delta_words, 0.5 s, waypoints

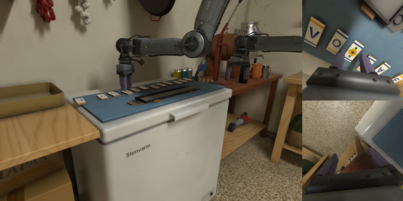R 527 207 1082, 0 100 0, -100 0 2, 94. L -128 227 902, 0 100 0, -44 0 -90, 45. Base. Camera 271, 0 31 95, 100 0 0

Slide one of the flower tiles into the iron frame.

R right 0 L away 1 cw 24 B500500500
